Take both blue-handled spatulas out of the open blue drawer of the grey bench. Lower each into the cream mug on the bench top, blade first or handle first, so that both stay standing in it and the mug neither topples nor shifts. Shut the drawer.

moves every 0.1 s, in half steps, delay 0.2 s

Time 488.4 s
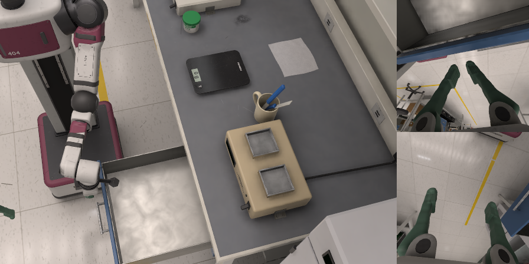C561 R354831352500600500597500526100e340793409 L416863389480598510526515404015e417804444

L501506506
L501500502500500500500
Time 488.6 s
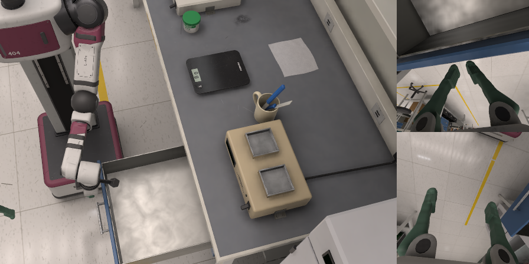C561 R354831352500600500597500526100e340793409 L416866390481597511525516404015e417805444

hold
hold
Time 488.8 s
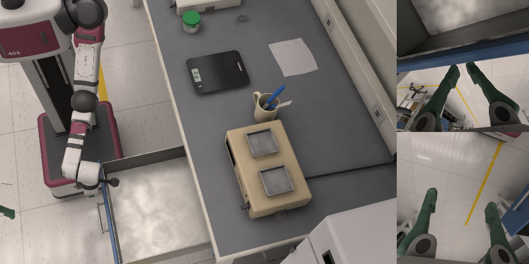C561 R354831352500600500597500526100e340793409 L416866391481597511525516404015e417805444

L518500504
L537500510
L548500513500502496500
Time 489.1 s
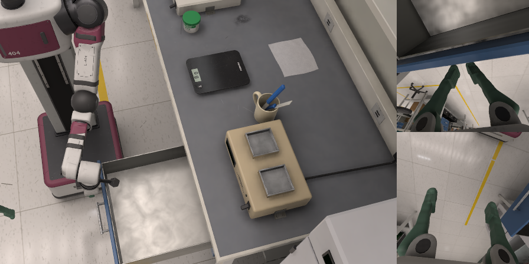C561 R354831352500600500597500526100e340793409 L416866391481597511525516404015e418805445

L552502513500504487500
L560504516500506479500
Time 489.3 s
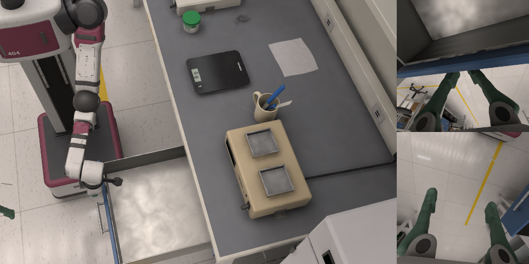C561 R353831352500600500597500526100e340793409 L421866392481598511525516404015e420806446

L580506523500508475500
L601508528499508473500
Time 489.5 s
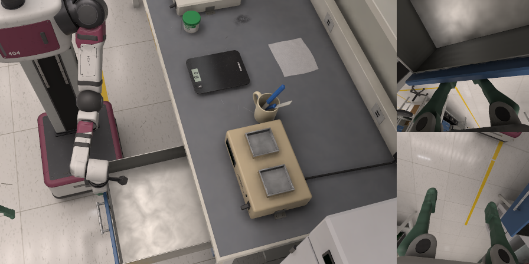C561 R353831352500600500597500526100e340793409 L425866393487598511523514404015e421807447

L615510529499508469500
L621512531500510466500
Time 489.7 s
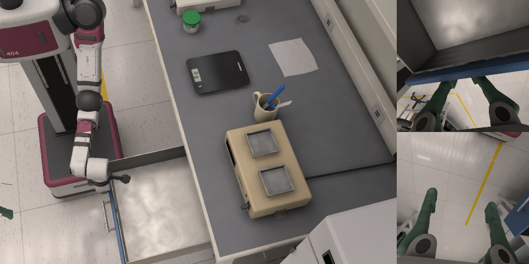C561 R352831352501600500597499526100e340793409 L433866395496599511521512403015e422809449

L616512531500512466500
L613512531500512466500
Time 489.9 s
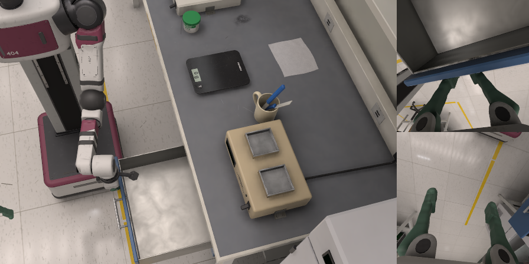C561 R353831352500600500597500526100e341793409 L444867398508599511520509402015e425811451

L612510529499510464500
L612510529499510464500
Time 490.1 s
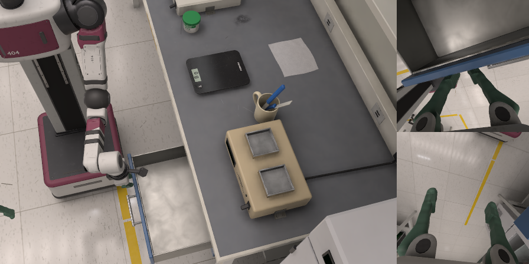C561 R353831352500600500597500526100e341793409 L455868401520597510517507402015e427813454

L612510529500512466500
L610510528499512469500
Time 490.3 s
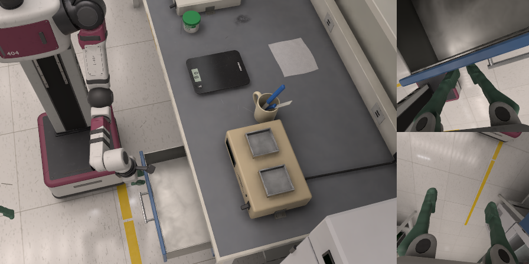C561 R353831352500600500597500526100e340793409 L466868404533594509514504401015e430815457

L606510526499510469500
L599508525500510470500
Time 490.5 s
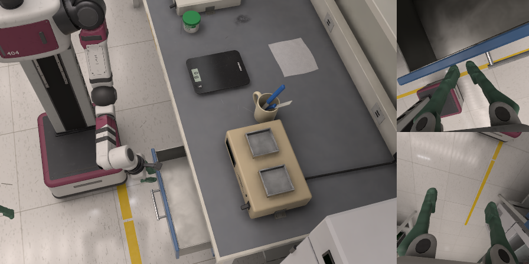C561 R353831352500600500597500526100e340793409 L477869407544589507511503401015e433817460

L589508523500510475500
L580508519500508478500
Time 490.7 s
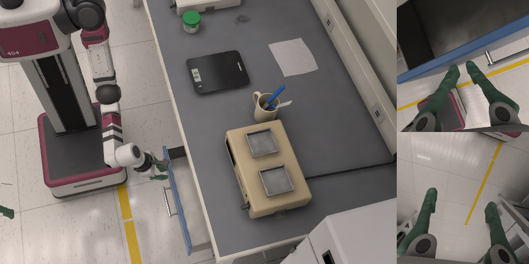C561 R353831352500600500597500526100e340793409 L486869409554584506508502400015e436817463

L570506517499506480500
L559506514499506485500
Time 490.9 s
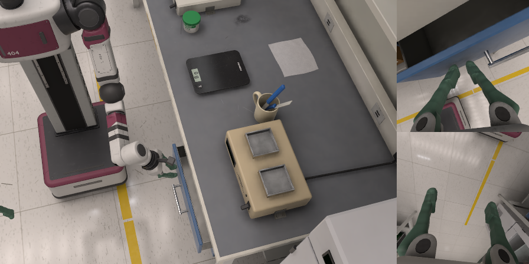C561 R353831352500600500597500526100e340793409 L494869412562579504505501400015e438818464

L551506512500506487500
L541506510499504489500
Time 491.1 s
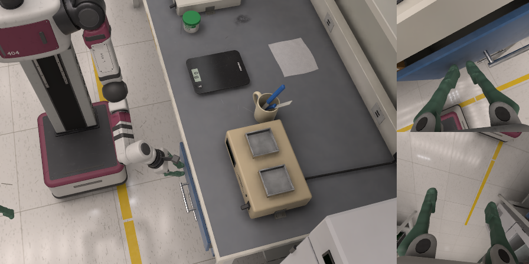C561 R353831352500600500597500526100e340793409 L500870413567574502503500400015e440818466

L536506508499504494500
L525506505500502496500
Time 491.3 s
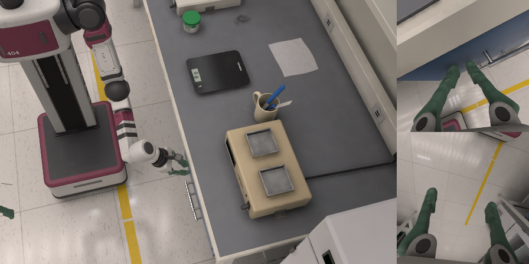C561 R353831352500600500597500526100e340793409 L504870414570571501501500400015e441818467

hold
hold
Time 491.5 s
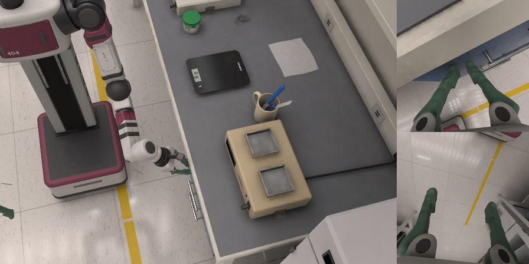C561 R353831352500600500597500526100e340793409 L506870415572570500500500400015e442818467

L488502495
L465500489500502500540
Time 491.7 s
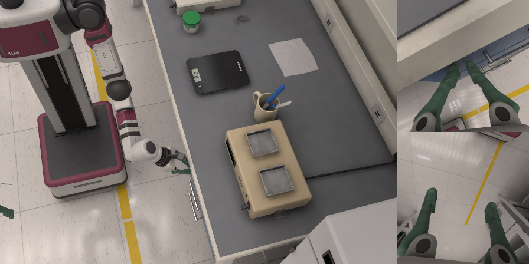C561 R353831352500600500597500526100e340793409 L506870415572569500501500400015e442818467

L436498482501502502540
L421492478500500500540
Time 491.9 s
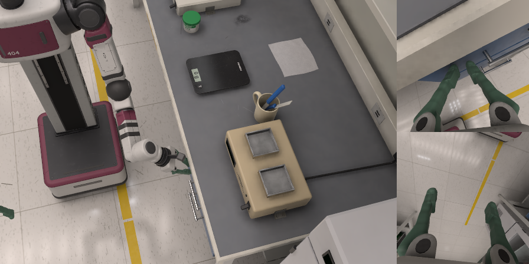C561 R354831352500600500597500526100e340793409 L504870414572569500501500400015e439819467

L423490477500500500540
R497500499 L433494481500500500540
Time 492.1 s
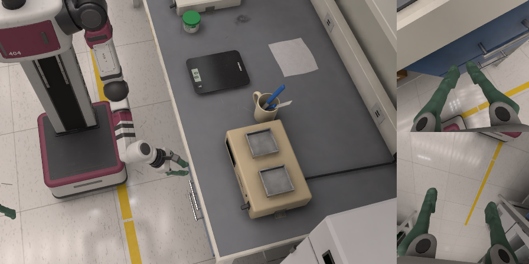C561 R354831352500600500597500526100e341793409 L497870412572570500500500400018e434820466

L447496485500500500540
L459498490500500500540
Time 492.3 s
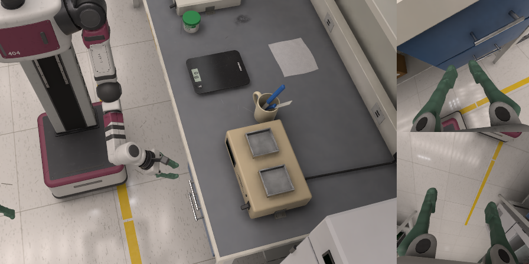C561 R353831352500600500597500526100e340793409 L489868410572569500500500400034e429819465

L477498494500500500540
L493500499500500500540
